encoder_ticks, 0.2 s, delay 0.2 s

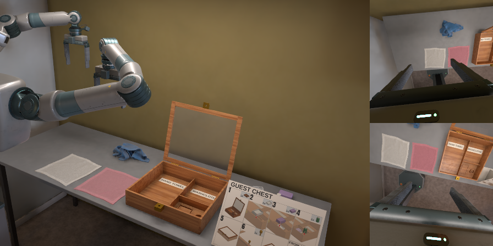R joints 156 74 -120 131 -55 105 -123, 348 -392 551, 0 0 -100, 0 -100 0, 128. L joints 125 13 -104 71 124 -97 56, 637 45 616, 0 0 -100, 0 -100 0, 128. Torso joints 846. Base. Camera -821 -1252 1064, 85 35 -39, 40 -91 6
3823,2889,680,3535,1421,3240,644,128,3474,2196,863,2854,3459,949,2680,128,846,0,0,2048

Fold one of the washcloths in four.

3824,2885,681,3537,1424,3238,649,128,3475,2201,863,2859,3459,949,2680,128,846,32,-104,2051
